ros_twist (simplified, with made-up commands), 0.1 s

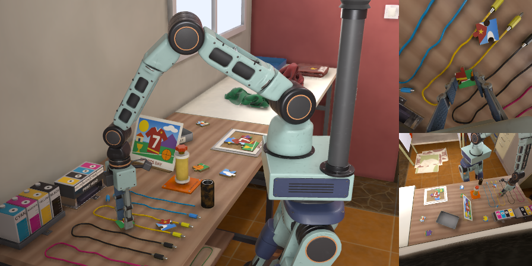R 524 50 25, 0 0 -100, -57 82 0, 47. Base. Camera 219 1253 795, 5 -93 -37, -100 -5 -1

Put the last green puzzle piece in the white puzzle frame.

twist: {linear: {x: 0.000, y: -0.014, z: 0.120}, angular: {x: 0.00, y: 0.01, z: 0.18}}
gripper: {position: 0.042}
cmd_vel: {linear: {x: 0.000, y: 0.000}, angular: {z: 0.00}}
